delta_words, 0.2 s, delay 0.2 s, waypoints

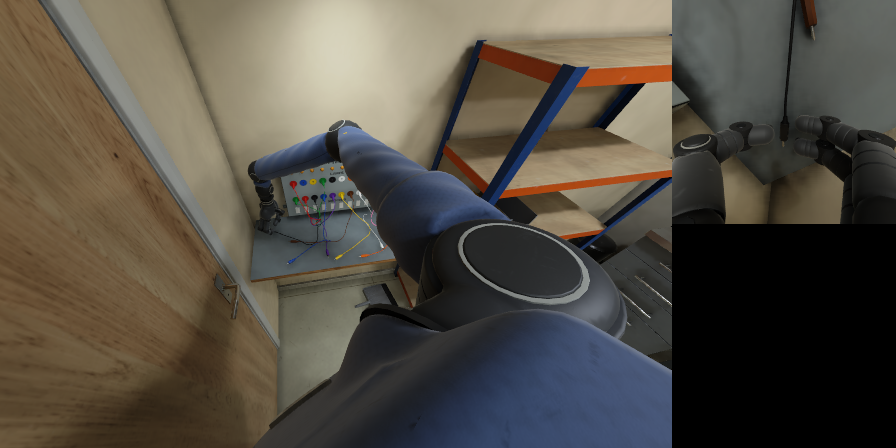R -333 878 800, -6 100 1, -41 -1 -91, 23, tips 0 -23 158, 15 22 160, -15 22 159. Base. Head -44 46. Camera 913, 0 73 69, 100 0 0

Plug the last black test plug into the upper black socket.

R right 2 down 25 near 3 open 1t500500500i500500500m500500500 B500500500
